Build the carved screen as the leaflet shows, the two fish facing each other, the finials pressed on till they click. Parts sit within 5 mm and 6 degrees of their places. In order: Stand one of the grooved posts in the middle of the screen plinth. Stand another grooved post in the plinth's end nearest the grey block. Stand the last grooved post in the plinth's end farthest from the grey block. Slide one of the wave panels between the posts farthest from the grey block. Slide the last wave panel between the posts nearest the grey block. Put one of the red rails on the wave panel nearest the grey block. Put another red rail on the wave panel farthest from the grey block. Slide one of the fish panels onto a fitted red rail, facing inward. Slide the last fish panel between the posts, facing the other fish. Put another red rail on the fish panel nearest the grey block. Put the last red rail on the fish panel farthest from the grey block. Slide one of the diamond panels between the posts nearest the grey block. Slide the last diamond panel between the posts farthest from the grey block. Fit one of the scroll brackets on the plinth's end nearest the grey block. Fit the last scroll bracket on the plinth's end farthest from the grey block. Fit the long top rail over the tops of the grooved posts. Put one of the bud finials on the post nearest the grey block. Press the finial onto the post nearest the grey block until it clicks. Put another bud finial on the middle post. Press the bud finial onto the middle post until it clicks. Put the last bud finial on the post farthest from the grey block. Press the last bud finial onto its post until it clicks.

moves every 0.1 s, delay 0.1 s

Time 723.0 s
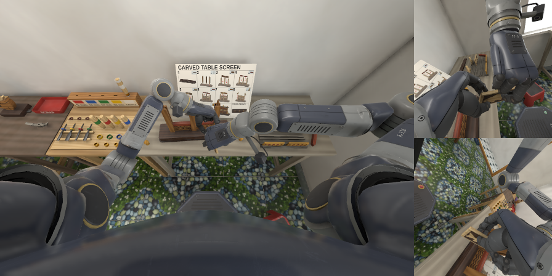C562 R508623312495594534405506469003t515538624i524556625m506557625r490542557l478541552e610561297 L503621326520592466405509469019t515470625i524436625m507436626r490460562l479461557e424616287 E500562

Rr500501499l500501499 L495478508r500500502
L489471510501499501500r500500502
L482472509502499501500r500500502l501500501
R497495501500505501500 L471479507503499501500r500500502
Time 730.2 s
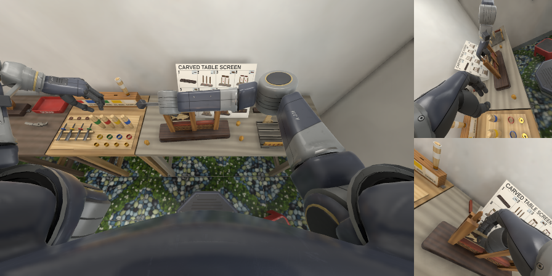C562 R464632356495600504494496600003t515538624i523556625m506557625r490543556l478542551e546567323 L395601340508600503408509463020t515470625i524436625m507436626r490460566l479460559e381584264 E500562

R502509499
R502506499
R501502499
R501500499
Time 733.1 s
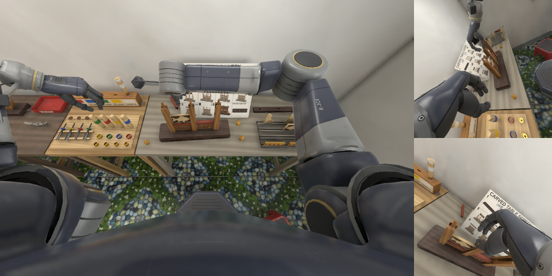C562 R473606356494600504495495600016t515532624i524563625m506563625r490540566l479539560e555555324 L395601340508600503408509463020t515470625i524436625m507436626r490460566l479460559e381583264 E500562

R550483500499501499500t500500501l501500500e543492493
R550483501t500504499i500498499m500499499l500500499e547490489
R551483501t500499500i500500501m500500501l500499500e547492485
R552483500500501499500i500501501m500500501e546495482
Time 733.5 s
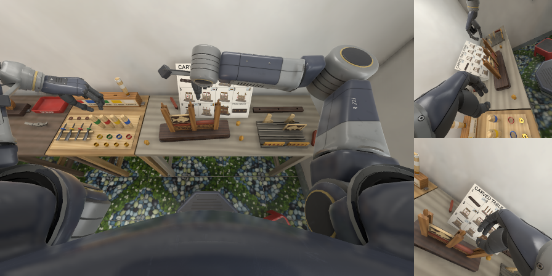C562 R497598356495600504495496600012t515535624i524561625m506562625r490540566l479539559e580551319 L395601340508600503408509463020t515470625i524436625m507436626r490460566l479460559e380584264 E500562

R552483500l500500501e543495479
R552484500499501499500e544494475
R552484500e541495472
R552486501e539498469
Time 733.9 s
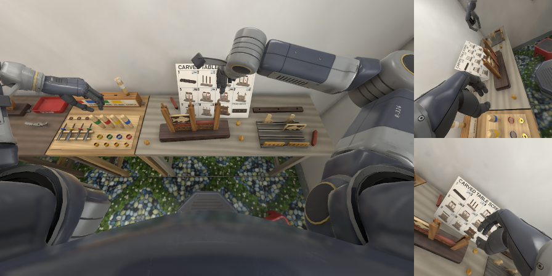C562 R520591357496600503497497600014t515532624i524562626m506562625r490540566l478539560e599549308 L395601340508600503408509463020t515470625i524436625m507436626r490460566l479461559e380584264 E500562

R551490501e534501468
R549496500499501500500
R548502500
R547509500500501499500e525512467
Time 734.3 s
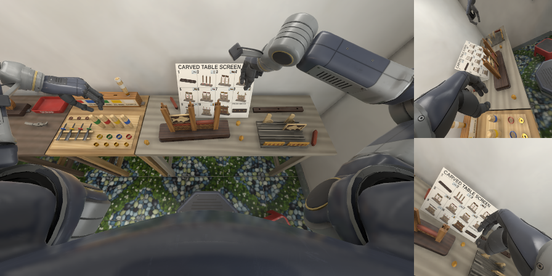C562 R538589357496600502497498600014t515532624i524562626m506562625r490540566l478539560e610550297 L395601340508600503408509463020t515470625i524436625m507436626r490460566l479461559e380584264 E500562

R546515500e522513467
R545522500e517517468
R544527501e514520469
R542531500499501499500e512520470
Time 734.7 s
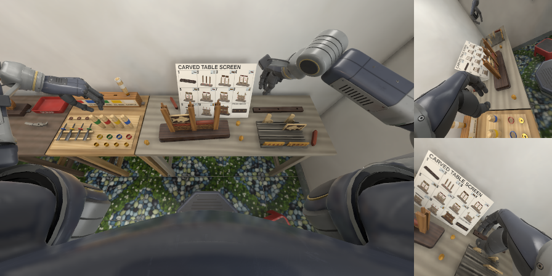C562 R561598358497600502498498600014t515532624i524562626m506562625r490540566l478539560e622558278 L395601340508600503408509463020t515470625i524436625m507436626r490460566l479460559e380584264 E500562

R542533500e508519473
R542534500e506520473
R541535500500501500500e504520475
R541534500
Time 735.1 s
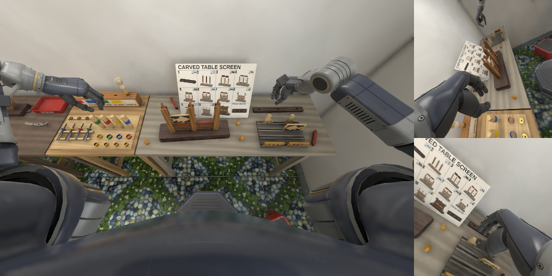C562 R579614358498600501499499600014t515532624i524562626m506562625r490540566l478539560e625567266 L395601340508600503408509463020t515470625i524436625m507436626r490460566l479461559e380584264 E500562

R542534500500501499500
R542534500
R541533501e499513487
R541534500500501499500e498511491
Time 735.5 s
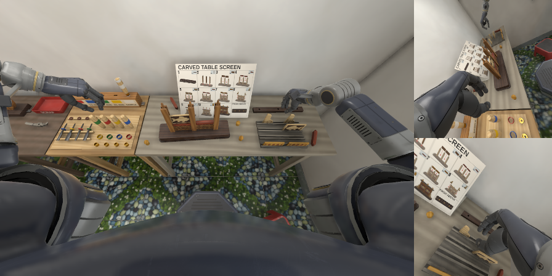C562 R595627359499600501500499600014t515532624i524562626m506562625r490540566l478539560e625574259 L395601340508600503408509463020t515470625i524436625m507436626r490460566l479461559e380584264 E500562

R542533500e497512494
R541534500e496514497
R540533500
R533526500500501499500
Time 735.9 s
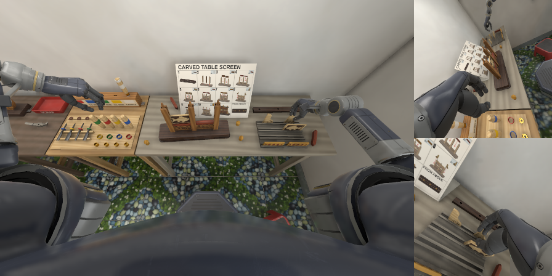C562 R613642359499600500501500600014t515532624i524562626m506562625r490540566l478539560e623579256 L395601340508600503408509463020t515470625i524436625m507436626r490460566l479460559e380584264 E500562

R523518500
R512509499
R503502499
hold
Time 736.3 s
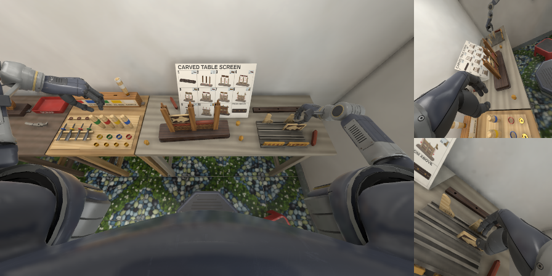C562 R622649359500600500502500600014t515532624i524562626m506562625r490540566l478539560e622583256 L395601340508600503408509463020t515470625i524436625m507436626r490460566l479460559e380584264 E500562

hold
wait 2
R499500499
hold
hold
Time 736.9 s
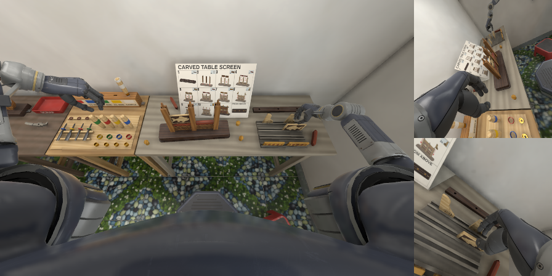C562 R621649359500600500502500600014t515532624i524562626m506562625r490540566l478539560e622583256 L395601340508600503408509463020t515470625i524436625m507436626r490460566l479461559e380584264 E500562

R499499500
hold
R500499499
R500505498
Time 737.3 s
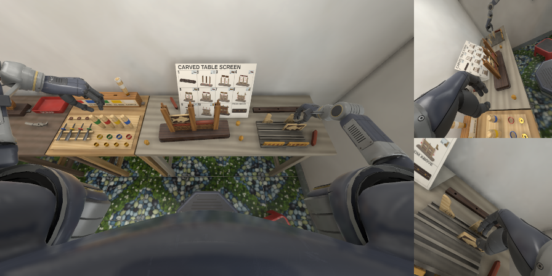C562 R621649360500600500502500600014t515532624i524562626m506562625r490540566l478539560e622583257 L395601340508600503408509463020t515470625i524436625m507436626r490460566l479460559e380584264 E500562

R500515498
R500522499e496508505
R500522499
R500517499500500500500t500504501i500493500m500495500
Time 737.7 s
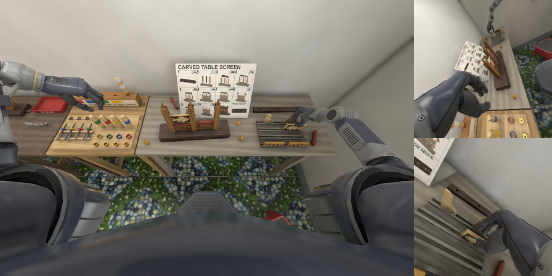C562 R621656359500600500501500600014t515532624i524562626m506562625r490540566l478539560e621586257 L395601340508600503408509463020t515470625i524436625m507436626r490460566l479460559e380584265 E500562

R500512499t500504501
R500507499t500505500i500493499m500494500
Rt500507499i500493499m500494499
Rt500502499i500498499m500494499
